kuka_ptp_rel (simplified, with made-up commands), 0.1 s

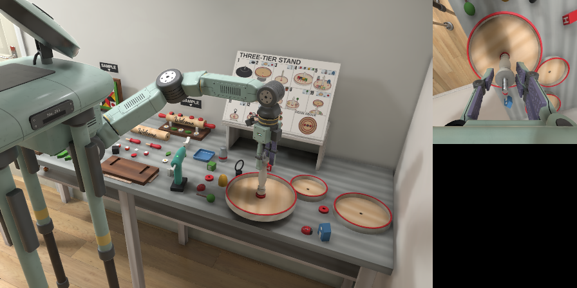R joints 31 117 97 68 63 94 -169, 471 -553 190, 0 0 -100, 95 -33 0, 44. Torso joints 617. Base. Camera -504 -819 816, 79 36 -49, 42 -91 1

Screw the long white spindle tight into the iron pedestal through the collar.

GRIP(29.6)
